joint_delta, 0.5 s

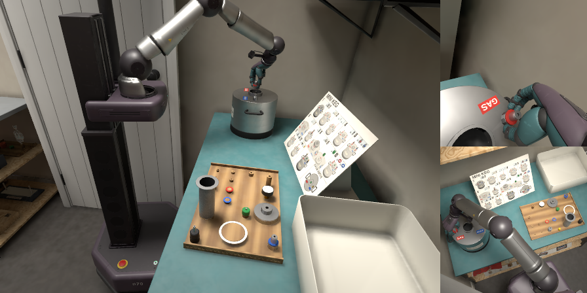R joints -17 53 1 64 -140 -68 74, 583 280 993, 1 -1 -100, -28 96 -1, 28, tips 15 24 124, 23 67 125, 6 67 125, -10 40 64, -21 38 59. Torso joints 735. Base. Camera 285 -992 1394, 9 85 -51, 100 -8 4

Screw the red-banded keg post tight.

R501547509412459389429481t501507499i500496499m500495498r500501500l500500500 B500500500
